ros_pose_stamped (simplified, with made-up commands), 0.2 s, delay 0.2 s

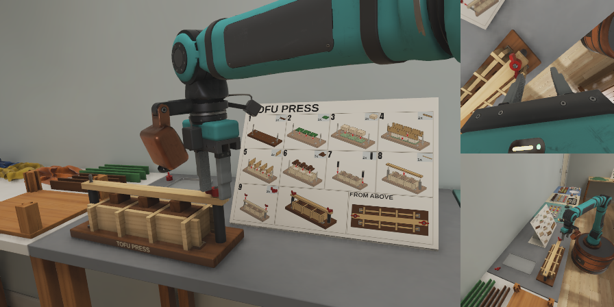R 542 598 997, 0 0 -100, -63 -77 0, 52. Base. Camera -2 407 1185, 94 27 -22, 26 -96 -7
pose: {position: {x: 0.5416, y: 0.5984, z: 0.9971}, orientation: {x: 0.942, y: -0.336, z: 0.000, w: 0.001}}
gripper: {position: 0.0524}
base: {forward: 0.0000, left: 0.0000, turn_left: 0.000}

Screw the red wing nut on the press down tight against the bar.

pose: {position: {x: 0.5853, y: 0.5983, z: 0.9964}, orientation: {x: 0.955, y: -0.295, z: 0.000, w: 0.001}}
gripper: {position: 0.0527}
